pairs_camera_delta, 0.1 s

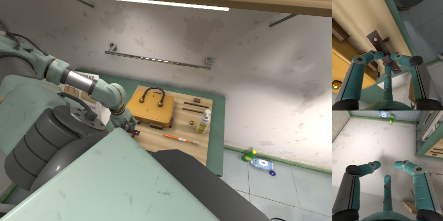R 527 112 252, 31 5 95, -76 -58 27, 38, tips 0 -27 147, 23 13 146, -23 13 146. L -196 87 709, 0 60 80, -32 76 -57, 23, tips 0 16 146, 18 -9 146, -20 -10 146. Base. Head 42 53. Camera 694, 0 -60 -80

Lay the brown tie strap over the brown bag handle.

R: position x=+0 y=+0 z=+0 rotation rx=+0.0 ry=-0.1 rz=+0.0 grip=+1 thumb thumb_x=+0 thumb_y=+0 thumb_z=+0 index index_x=+0 index_y=+0 index_z=+0 middle middle_x=+1 middle_y=+1 middle_z=+0 | L: position x=+24 y=-39 z=-8 rotation rx=-0.3 ry=+9.9 rz=+13.1 grip=-15 thumb thumb_x=+0 thumb_y=-6 thumb_z=-3 index index_x=-11 index_y=+5 index_z=-5 middle middle_x=+11 middle_y=+5 middle_z=-5 | base forward=+0 left=+0 turn_left=+0.0 | head pan=-0.1 tilt=+0.0
